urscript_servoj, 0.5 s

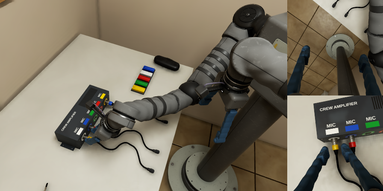R joints 48 -12 1 63 110 113 12, 728 -231 872, 32 -38 -87, -76 -65 0, 32. L joints 115 20 -97 108 -98 102 -148, 416 6 1099, 0 0 -100, -37 -93 0, 124. Camera 834 191 1619, -40 -52 -75, -86 50 11
servoj([0.8371, -0.2035, 0.0164, 1.0931, 1.9189, 1.9676, 0.2180]) # right
rq_move(190) # right
servoj([2.0147, 0.3437, -1.6894, 1.8831, -1.7179, 1.7857, -2.5850]) # left
rq_move(0) # left

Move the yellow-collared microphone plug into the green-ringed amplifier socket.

servoj([0.8350, -0.1918, 0.0436, 1.0142, 1.9791, 1.8431, 0.3004]) # right
